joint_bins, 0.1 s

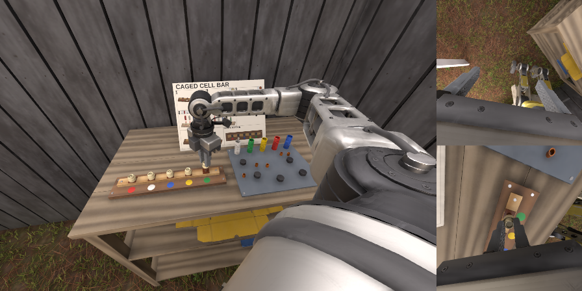R joints 85 65 -89 113 -93 88 -40, 401 -283 75, 0 0 -100, -100 3 0, 18. L joints -4 127 25 107 131 -95 29, 340 331 318, 0 0 -100, 0 -100 0, 110. Torso joints 410. Base. Head -44 38. Camera 102 -60 438, 57 -54 -62, -69 -72 0

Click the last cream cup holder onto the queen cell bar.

126 128 127 127 126 125 128 0 128 128 128 128 128 128 128 255 128 128 128 128 128 128
